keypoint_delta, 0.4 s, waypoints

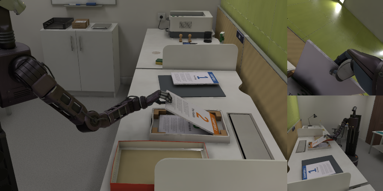R 125 663 1356, 92 40 0, 40 -91 5, 2, tips 13 31 103, 18 45 105, 4 45 103, -9 44 101, -23 46 92. Base. Camera 812, 0 42 91, 100 1 0

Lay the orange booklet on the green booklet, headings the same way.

R483539509493510488491519484t499530484i498478487m500495497r500493496l500499500 B500500500
